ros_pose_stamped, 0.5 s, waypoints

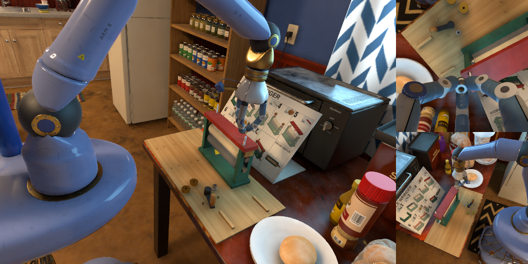R 540 -42 260, -1 1 -100, 86 50 0, 11, tips 0 -14 146, 11 7 146, -11 7 146. Base. Camera 101 -522 606, 44 74 -51, 88 -46 9
pose: {position: {x: 0.5401, y: -0.0420, z: 0.2598}, orientation: {x: -0.498, y: -0.867, z: -0.001, w: 0.005}}
gripper: {position: 0.0106}
thumb: {thumb_x: 0.0000, thumb_y: -0.0142, thumb_z: 0.1459}
index: {index_x: 0.0112, index_y: 0.0065, index_z: 0.1457}
middle: {middle_x: -0.0109, middle_y: 0.0067, middle_z: 0.1458}
base: {forward: 0.0000, left: 0.0000, turn_left: 0.000}

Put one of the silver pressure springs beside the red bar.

pose: {position: {x: 0.5619, y: -0.0331, z: 0.2526}, orientation: {x: -0.498, y: -0.867, z: -0.003, w: 0.003}}
gripper: {position: 0.0000}
thumb: {thumb_x: 0.0000, thumb_y: -0.0107, thumb_z: 0.1447}
index: {index_x: 0.0053, index_y: 0.0035, index_z: 0.1428}
middle: {middle_x: -0.0050, middle_y: 0.0034, middle_z: 0.1427}
base: {forward: 0.0002, left: -0.0002, turn_left: 0.000}
